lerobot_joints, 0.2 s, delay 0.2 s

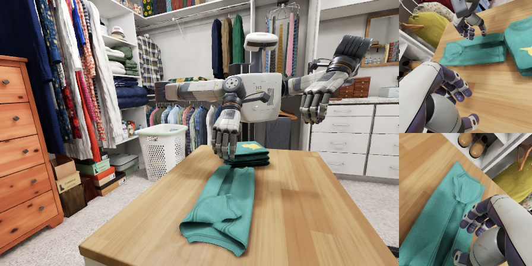R joints 101 79 -101 120 55 -86 83, 495 -426 89, -2 -3 -100, 75 -66 0, 33, tips 15 23 124, 21 71 125, 4 71 125, -12 72 121, -28 74 109. L joints 98 -5 -83 51 113 -70 -37, 575 -182 184, 0 0 -100, 3 100 0, 28, tips 15 -26 124, 21 -69 126, 4 -69 125, -12 -68 121, -28 -71 109. Torso joints 556. Base. Camera 964 -697 282, -92 33 -22, 35 94 -5
{"right_j1.pos": 101.2, "right_j2.pos": 78.9, "right_j3.pos": -101.0, "right_j4.pos": 119.5, "right_j5.pos": 54.7, "right_j6.pos": -85.8, "right_j7.pos": 82.9, "right_grip.pos": 35, "right_thumb_x.pos": 14.7, "right_thumb_y.pos": 22.9, "right_thumb_z.pos": 123.9, "right_index_x.pos": 21.1, "right_index_y.pos": 71.2, "right_index_z.pos": 125.2, "right_middle_x.pos": 4.5, "right_middle_y.pos": 71.1, "right_middle_z.pos": 125.2, "right_ring_x.pos": -12.2, "right_ring_y.pos": 72.3, "right_ring_z.pos": 121.3, "right_little_x.pos": -27.8, "right_little_y.pos": 74.1, "right_little_z.pos": 109.4, "left_j1.pos": 97.6, "left_j2.pos": -5.3, "left_j3.pos": -82.5, "left_j4.pos": 50.9, "left_j5.pos": 113.1, "left_j6.pos": -69.7, "left_j7.pos": -36.7, "left_grip.pos": 29, "left_thumb_x.pos": 15.4, "left_thumb_y.pos": -25.5, "left_thumb_z.pos": 124.3, "left_index_x.pos": 20.8, "left_index_y.pos": -68.6, "left_index_z.pos": 125.5, "left_middle_x.pos": 3.9, "left_middle_y.pos": -68.7, "left_middle_z.pos": 125.3, "left_ring_x.pos": -12.4, "left_ring_y.pos": -68.5, "left_ring_z.pos": 121.4, "left_little_x.pos": -27.6, "left_little_y.pos": -70.7, "left_little_z.pos": 109.2, "t1.pos": 556.5, "forward.pos": 0.0, "left.pos": 0.0, "turn_left.pos": 0.0}

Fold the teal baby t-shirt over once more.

{"right_j1.pos": 103.3, "right_j2.pos": 78.4, "right_j3.pos": -107.1, "right_j4.pos": 122.9, "right_j5.pos": 53.2, "right_j6.pos": -88.9, "right_j7.pos": 94.9, "right_grip.pos": 35, "right_thumb_x.pos": 14.6, "right_thumb_y.pos": 22.7, "right_thumb_z.pos": 123.9, "right_index_x.pos": 21.1, "right_index_y.pos": 71.1, "right_index_z.pos": 124.9, "right_middle_x.pos": 4.5, "right_middle_y.pos": 71.3, "right_middle_z.pos": 125.3, "right_ring_x.pos": -12.2, "right_ring_y.pos": 72.2, "right_ring_z.pos": 121.3, "right_little_x.pos": -27.7, "right_little_y.pos": 74.7, "right_little_z.pos": 109.4, "left_j1.pos": 97.7, "left_j2.pos": -5.4, "left_j3.pos": -82.5, "left_j4.pos": 50.8, "left_j5.pos": 113.1, "left_j6.pos": -69.8, "left_j7.pos": -36.7, "left_grip.pos": 29, "left_thumb_x.pos": 15.3, "left_thumb_y.pos": -25.6, "left_thumb_z.pos": 124.3, "left_index_x.pos": 20.8, "left_index_y.pos": -69.2, "left_index_z.pos": 125.6, "left_middle_x.pos": 3.8, "left_middle_y.pos": -68.7, "left_middle_z.pos": 125.3, "left_ring_x.pos": -12.4, "left_ring_y.pos": -68.6, "left_ring_z.pos": 121.4, "left_little_x.pos": -27.6, "left_little_y.pos": -70.4, "left_little_z.pos": 108.8, "t1.pos": 555.7, "forward.pos": 0.0, "left.pos": 0.0, "turn_left.pos": 0.0}
